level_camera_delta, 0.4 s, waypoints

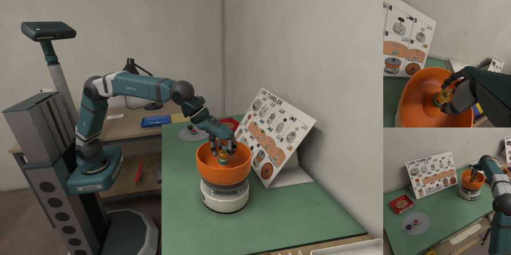R 73 385 580, 7 99 10, 83 0 -56, 16, tips 4 26 124, 26 69 125, 6 44 70. Camera 575, -4 44 90, 100 8 0

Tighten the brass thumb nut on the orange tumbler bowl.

R500500500500500500484t503518499i499482497m500500500
